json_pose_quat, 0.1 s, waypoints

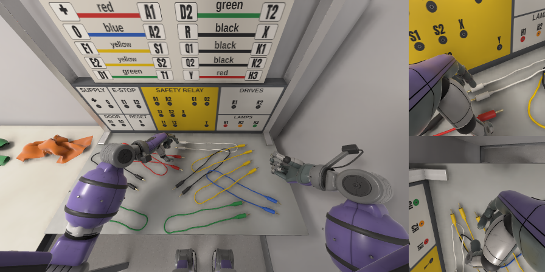R 373 -227 939, 64 75 -18, 7 -29 -95, 12, tips 18 28 107, 18 66 107, 6 44 74, -10 40 66. L 446 129 867, 6 -46 -89, -97 18 -16, 45, tips 15 -5 123, 15 -88 124, 6 -43 74, -10 -40 66. Base. Head 0 52. Camera 137 0 1362, 62 0 -79, 0 -100 0
{"right": {"position": [0.373, -0.227, 0.939], "rotation": [0.569, -0.748, 0.176, -0.292], "gripper": 0.012, "thumb": [0.018, 0.028, 0.107], "index": [0.018, 0.066, 0.107], "middle": [0.006, 0.044, 0.074], "ring": [-0.010, 0.040, 0.066]}, "left": {"position": [0.446, 0.129, 0.867], "rotation": [0.124, 0.606, -0.759, 0.203], "gripper": 0.045, "thumb": [0.015, -0.005, 0.123], "index": [0.015, -0.088, 0.124], "middle": [0.006, -0.043, 0.074], "ring": [-0.010, -0.040, 0.066]}, "base": [0.000, 0.000, 0.000], "head": [-0.001, 0.907]}

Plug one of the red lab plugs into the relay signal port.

{"right": {"position": [0.373, -0.227, 0.940], "rotation": [0.569, -0.749, 0.176, -0.290], "thumb": [0.018, 0.028, 0.106], "middle": [0.006, 0.043, 0.075], "ring": [-0.010, 0.040, 0.065]}, "left": {"position": [0.445, 0.135, 0.864], "rotation": [0.153, 0.607, -0.755, 0.196], "gripper": 0.018, "thumb": [0.017, -0.025, 0.107], "index": [0.017, -0.069, 0.108], "middle": [0.006, -0.044, 0.074]}, "head": [0.003, 0.899]}
